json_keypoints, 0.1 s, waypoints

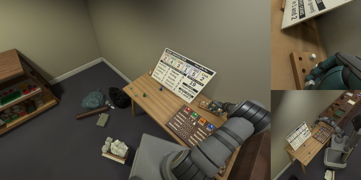R 526 -253 782, 0 0 -100, 94 34 0, 6, tips 12 28 105, 21 46 106, 6 49 106. Base. Camera 11 181 1483, 58 19 -80, 31 -95 0
{"arm": {"points": [526.2, -252.9, 902.2, 513.5, -257.5, 782.3, 538.3, -248.4, 782.2], "thumb": [12.3, 28.1, 105.1], "index": [21.1, 45.6, 105.9], "middle": [5.6, 48.6, 106.3]}, "base": [0.0, 0.0, 0.000]}

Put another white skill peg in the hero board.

{"arm": {"points": [526.2, -253.3, 902.8, 516.4, -256.8, 782.8, 535.2, -249.9, 782.8], "thumb": [13.4, 33.6, 103.4], "index": [19.4, 45.8, 104.8], "middle": [5.4, 47.7, 105.0]}, "base": [0.6, 0.3, 0.001]}
